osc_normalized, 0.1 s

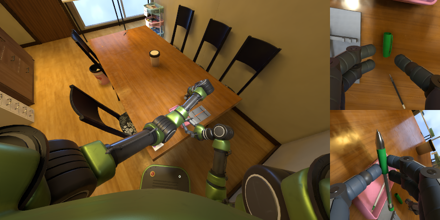R 423 -87 113, 63 71 -32, 56 -12 82, 5, tips 0 -12 145, 12 9 147, -12 10 146. L 624 -142 57, 0 0 -100, 76 65 0, 25, tips 0 22 145, 12 -21 147, -12 -21 146. Base. Camera 102 4 741, 54 5 -84, 9 -100 0

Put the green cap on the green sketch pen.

[0.000, 0.000, 0.000, 0.000, 0.000, 0.000, 1.00, 0.000, 0.000, 0.000, 0.000, 0.000, 0.000, 0.000, 0.000, 0.000, 0.005, 0.003, 0.000, 0.002, -0.009, 0.012, 0.60, 0.000, 0.000, 0.000, 0.000, 0.000, 0.000, 0.000, 0.000, 0.000, 0.000, 0.000, 0.000]
